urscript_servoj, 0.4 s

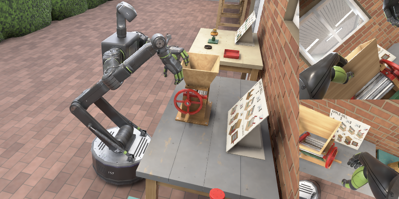R joints 93 69 -53 93 -88 104 -143, 441 -373 337, -20 28 -94, 97 -9 -24, 50, tips 15 14 124, 21 80 125, 4 80 125, -13 80 122, -28 82 109. L joints 76 -1 -67 115 3 -103 62, 470 -117 316, 65 -11 -75, -72 21 -66, 1, tips 17 -38 124, 21 -56 126, 2 -52 124, -11 -49 121, -28 -51 109. Torso joints 314. Base. Camera 669 -1642 925, -23 84 -49, 96 27 2
servoj([1.6318, 1.2060, -0.9186, 1.6279, -1.5281, 1.8075, -2.4889]) # right
rq_move(122) # right
set_thumb([0.015, 0.014, 0.124]) # right
set_index([0.021, 0.080, 0.125]) # right
set_middle([0.004, 0.080, 0.125]) # right
set_ring([-0.013, 0.080, 0.122]) # right
set_little([-0.028, 0.082, 0.109]) # right
servoj([1.3322, -0.0182, -1.1628, 2.0042, 0.0582, -1.8049, 1.0761]) # left
rq_move(253) # left
set_thumb([0.017, -0.038, 0.124]) # left
set_index([0.021, -0.056, 0.126]) # left
set_middle([0.002, -0.052, 0.124]) # left
set_ring([-0.011, -0.049, 0.121]) # left
set_little([-0.028, -0.051, 0.109]) # left
set_torso([0.314])
set_base([0.000, 0.000, 0.0000])

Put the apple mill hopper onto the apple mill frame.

servoj([1.6318, 1.2063, -0.9185, 1.6287, -1.5280, 1.8076, -2.4884]) # right
rq_move(121) # right
set_thumb([0.015, 0.013, 0.124]) # right
set_index([0.021, 0.079, 0.125]) # right
servoj([1.3070, -0.0036, -1.1906, 2.0211, 0.0283, -1.7807, 1.0857]) # left
rq_move(255) # left
set_thumb([0.018, -0.082, 0.097]) # left
set_index([0.019, -0.028, 0.111]) # left
set_middle([0.005, -0.041, 0.118]) # left
set_ring([-0.011, -0.043, 0.118]) # left
